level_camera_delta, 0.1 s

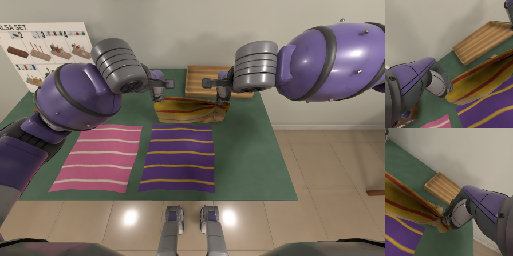R 97 339 314, 0 100 2, 2 -2 100, 0, tips 15 30 124, 20 45 124, 3 43 123, -13 47 122. L -110 337 314, 0 100 2, -2 2 -100, 0, tips 13 -44 122, 17 -51 125, 3 -44 123, -12 -47 121. Base. Head 0 60. Camera 521, 0 87 50, 100 0 0

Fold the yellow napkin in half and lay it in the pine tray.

R500500500t503528489i499487493m501495497r500500500 L500500500t504481491i502514494m502505497r500500500 B502493500
